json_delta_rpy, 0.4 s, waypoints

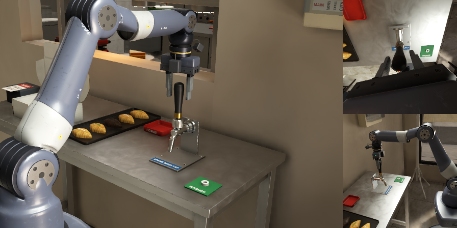R 593 -103 225, 1 1 -100, 1 -100 -1, 54. Base. Camera -499 -627 576, 85 42 -33, 46 -89 3

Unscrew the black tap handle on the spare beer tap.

{"arm": {"position": {"x": 0.1, "y": 0.1, "z": -0.1}, "rotation": {"roll": 0.0, "pitch": -0.1, "yaw": 0.0}, "grip": 0.12}, "base": {"forward": 0.0, "left": -0.1, "turn_left": 0.0}}
